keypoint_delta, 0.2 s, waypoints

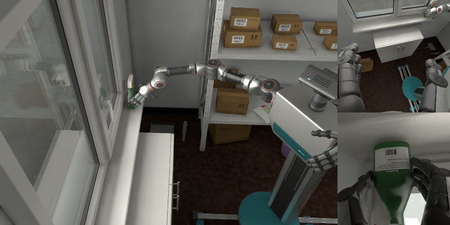R -225 1304 1468, -74 67 7, -9 0 -100, 74, tips 0 -47 145, 23 39 147, 0 45 147, -23 43 147. L 501 810 654, -74 61 28, 36 1 93, 126, tips 0 76 145, 23 -74 147, 0 -74 147, -23 -74 147. Camera 2341, 0 70 72, 100 0 0

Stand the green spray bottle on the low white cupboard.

R508480499499500485501500515t500517498i500490498m500490499r500489499 L502500499501500501501500501
